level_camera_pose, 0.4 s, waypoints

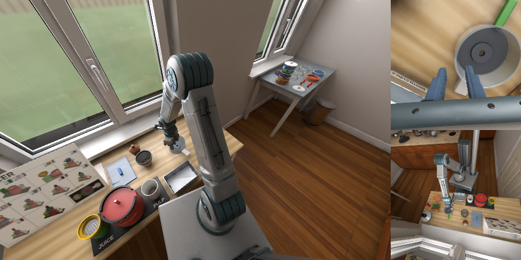R -139 674 463, 0 100 1, 21 -1 98, 29. Base. Camera 775, 0 75 66, 100 0 0
R465668366500600501521499598029 B500500500

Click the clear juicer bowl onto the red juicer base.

R465672366500600501521499598029
